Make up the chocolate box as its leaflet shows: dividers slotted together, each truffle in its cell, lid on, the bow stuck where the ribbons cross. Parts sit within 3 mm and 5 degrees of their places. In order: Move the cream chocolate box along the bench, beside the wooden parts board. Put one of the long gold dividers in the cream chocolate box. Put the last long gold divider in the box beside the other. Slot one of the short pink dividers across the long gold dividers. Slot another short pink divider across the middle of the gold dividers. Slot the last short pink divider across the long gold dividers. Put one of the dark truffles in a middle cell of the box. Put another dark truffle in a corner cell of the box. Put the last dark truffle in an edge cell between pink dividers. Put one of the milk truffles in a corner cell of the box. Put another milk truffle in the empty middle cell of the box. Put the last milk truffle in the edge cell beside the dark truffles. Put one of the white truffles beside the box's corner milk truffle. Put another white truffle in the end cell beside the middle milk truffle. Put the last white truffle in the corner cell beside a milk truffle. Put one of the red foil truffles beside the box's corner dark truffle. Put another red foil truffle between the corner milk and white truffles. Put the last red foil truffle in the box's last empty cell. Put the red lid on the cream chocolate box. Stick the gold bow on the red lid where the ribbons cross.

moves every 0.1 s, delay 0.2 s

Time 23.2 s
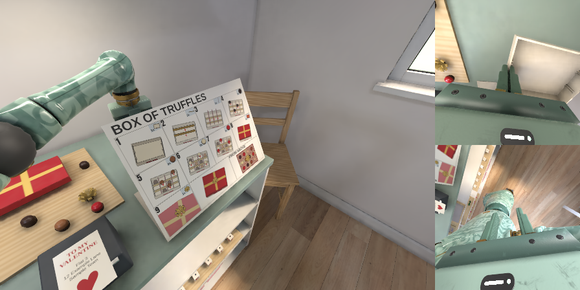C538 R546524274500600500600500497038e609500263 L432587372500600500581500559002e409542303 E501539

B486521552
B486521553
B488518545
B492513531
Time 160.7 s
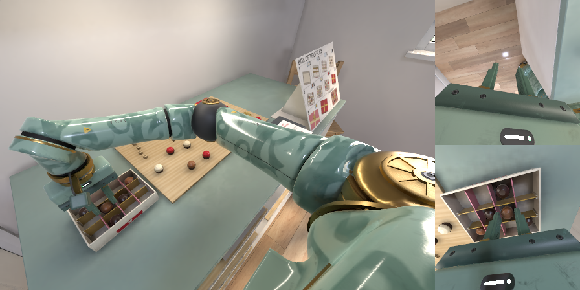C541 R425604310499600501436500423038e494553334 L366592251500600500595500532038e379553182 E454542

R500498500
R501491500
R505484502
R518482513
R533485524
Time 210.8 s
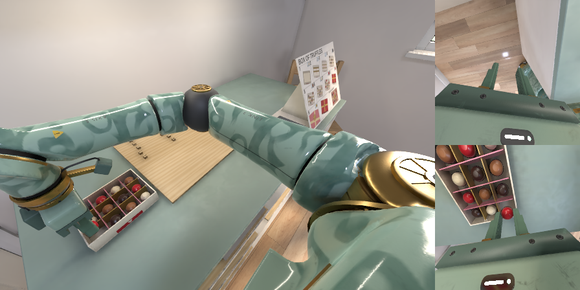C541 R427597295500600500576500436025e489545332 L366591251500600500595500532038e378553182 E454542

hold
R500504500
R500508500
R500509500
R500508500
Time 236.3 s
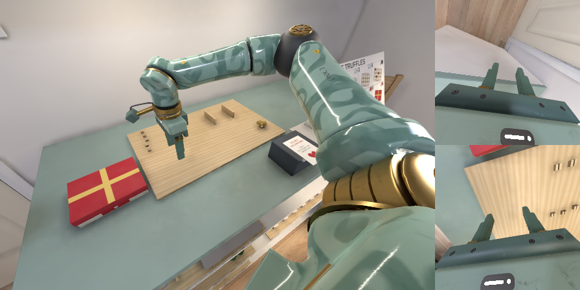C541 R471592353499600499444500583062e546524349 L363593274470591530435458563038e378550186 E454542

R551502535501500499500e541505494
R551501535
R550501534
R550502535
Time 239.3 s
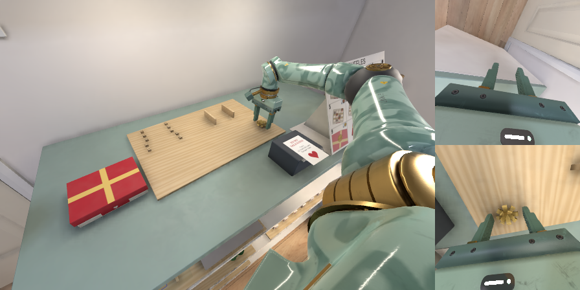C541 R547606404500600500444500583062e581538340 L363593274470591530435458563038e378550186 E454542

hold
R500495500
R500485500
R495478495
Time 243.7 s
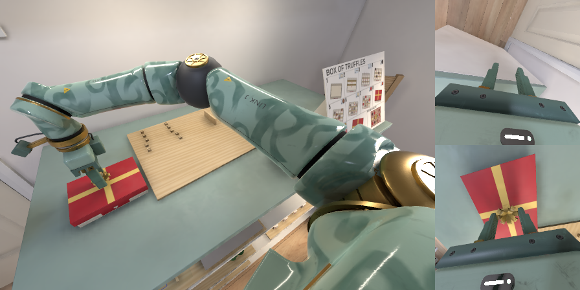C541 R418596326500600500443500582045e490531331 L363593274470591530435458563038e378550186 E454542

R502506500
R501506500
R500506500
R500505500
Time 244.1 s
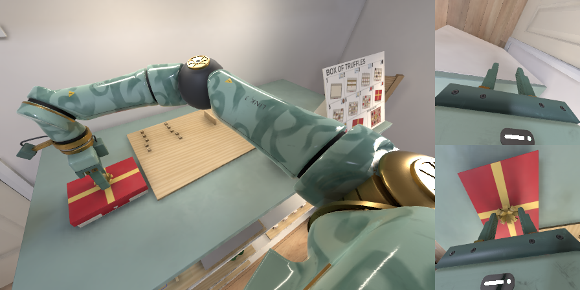C541 R419599326500600500442500581045e490532332 L363593274470591530435458563038e378550186 E454542

R501505500
R501505500
R501506500
hold
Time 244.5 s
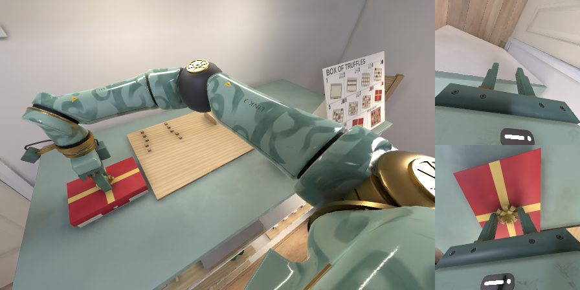C541 R419601327500600501442500581045e490534332 L363593274470591530435458563038e378550186 E454542

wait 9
R501504500
R501503500
R501502500
R501501500
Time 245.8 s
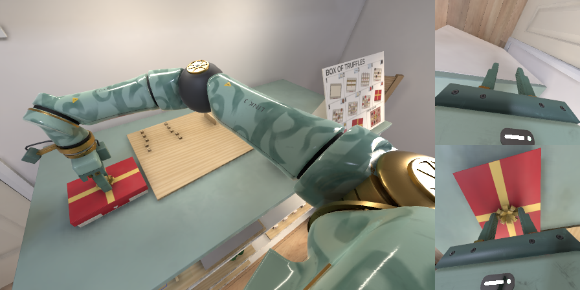C541 R419601327500600501442499581045e490534332 L363593274470591530435458563038e378550186 E454542

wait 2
R501501499499500500519
hold
R500500500
R500499500
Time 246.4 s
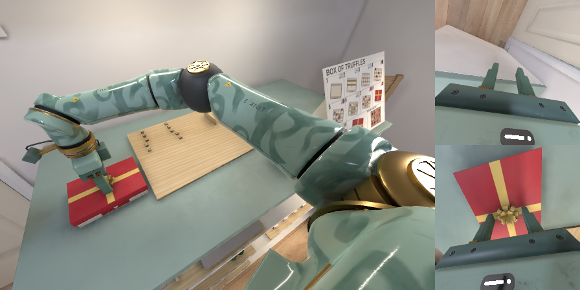C541 R419602326500600500442500581064e491534332 L363593274470591530435458563038e378550186 E454542

R501494499
R501485499
R504479501
R510476504
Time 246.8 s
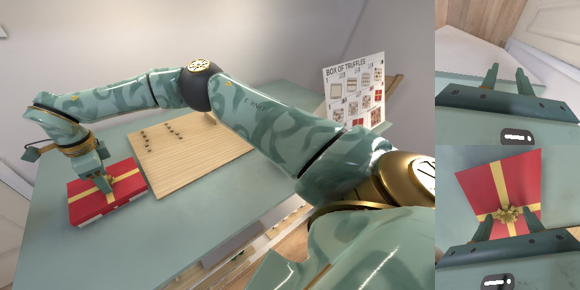C541 R419599326500600500442500581064e491532332 L363593274470591530435458563038e378550186 E454542

R522473508
R536468513
R542468515
R538472514
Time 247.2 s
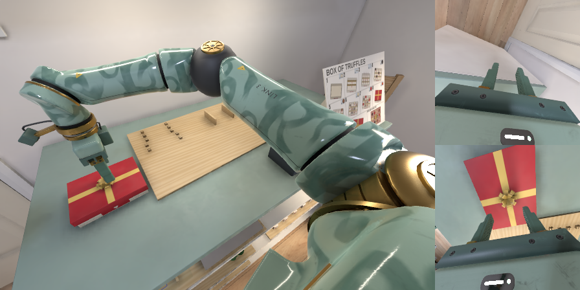C541 R429587330500600500442500581064e501524338 L363593274470591530435458563038e378550186 E454542

R530478511
R520486507
R511492504
hold
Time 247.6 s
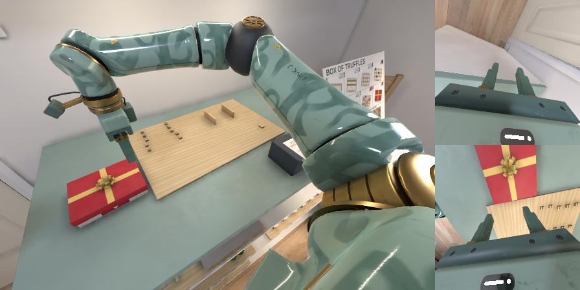C541 R441577335499600500442500581064e514518343 L363593274470591530435458563038e378550186 E454542

R501499500
hold
hold
hold
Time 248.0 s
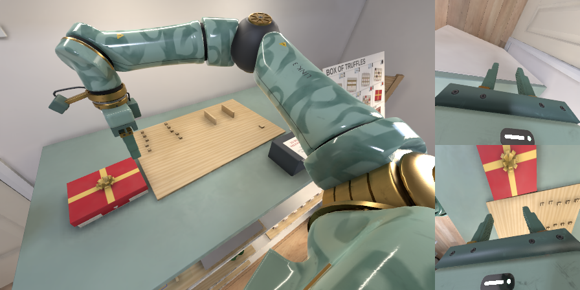C541 R442577335500600500442500581064e515518343 L363593274470591530435458563038e378550186 E454542

hold
hold
hold
hold
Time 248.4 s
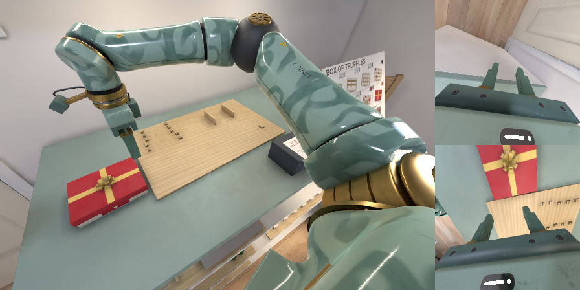C541 R442577335500600500442500581064e515518343 L363593274470591530435458563038e378550186 E454542

hold
hold
hold
hold
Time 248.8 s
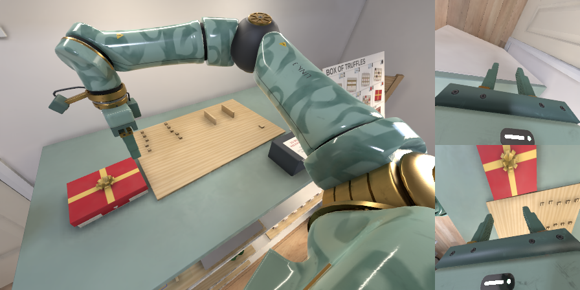C541 R442577335500600500442500581064e515518343 L363593274470591530435458563038e378550186 E454542

done
